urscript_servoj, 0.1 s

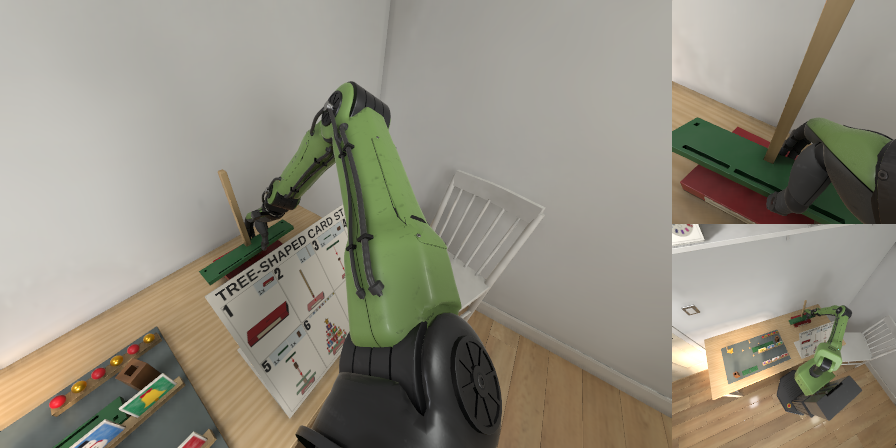R joints -49 131 92 2 149, 570 -405 79, 5 22 -97, 98 -21 0, 54, tips 14 12 125, 23 81 126, 6 81 126, -10 44 56. Torso joints 583. Base. Head -60 39. Camera 93 -75 570, 39 -68 -63, -87 -50 0
servoj([-0.8496, 2.2893, 1.6070, 0.0281, 2.5956])
rq_move(111)
set_thumb([0.014, 0.012, 0.125])
set_index([0.023, 0.081, 0.126])
set_middle([0.006, 0.081, 0.126])
set_ring([-0.010, 0.044, 0.056])
set_torso([0.583])
set_base([0.000, 0.000, 0.0000])
set_head([-1.0529, 0.6768])

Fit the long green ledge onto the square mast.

servoj([-0.8458, 2.2868, 1.6099, 0.0286, 2.5940])
rq_move(150)
set_thumb([0.016, 0.043, 0.119])
set_index([0.023, 0.066, 0.124])
set_middle([0.006, 0.067, 0.122])
set_torso([0.578])
set_base([0.000, 0.000, 0.0001])
set_head([-1.0515, 0.6769])
